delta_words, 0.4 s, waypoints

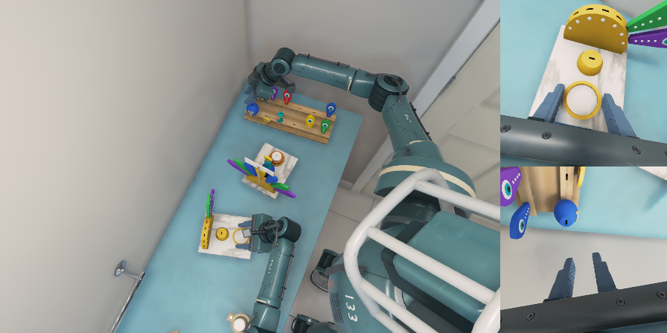R -47 1003 659, -52 85 1, 0 1 -100, 27. L -75 1131 217, -66 74 7, 11 0 99, 57. Base. Camera 1163, -4 93 37, 100 4 0

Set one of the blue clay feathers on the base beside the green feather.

R right 38 down 1 away 68 tipnear 1 cw 16 tipright 1 L right 1 down 8 near 1 tipright 1 close 10
